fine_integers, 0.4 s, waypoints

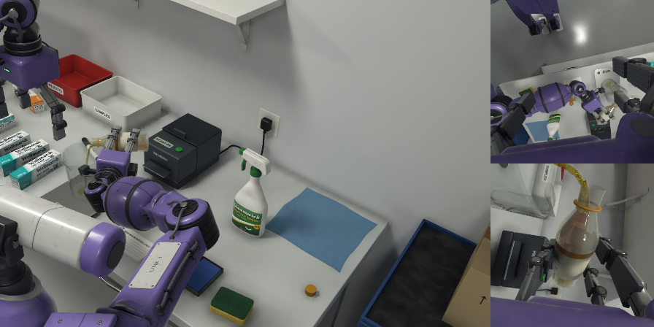R 696 352 197, 85 53 -2, 5 -4 100, 53. L 344 229 476, 0 0 -100, 0 100 0, 128. Camera -159 -561 1071, 69 41 -60, 57 -81 11
69614,35236,19707,9565,16129,16337,5269,34440,22890,47584,13,-31415,14,12800

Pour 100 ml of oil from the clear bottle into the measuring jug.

69583,35265,19896,9142,16106,16161,4324,34411,22873,47598,13,-31418,12,12800
